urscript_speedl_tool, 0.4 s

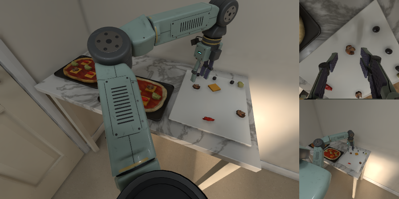R 220 359 478, 0 100 -1, 87 0 50, 54. Base. Head 13 47. Camera 437, 0 73 68, 100 0 0

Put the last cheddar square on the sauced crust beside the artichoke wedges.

speedl(in_tool([-0.095, 0.152, 0.049, 0.00, 0.00, 0.43]), a=5)
rq_move(140)
set_base([0.000, 0.000, 0.000])
set_head([0.00, 0.00])
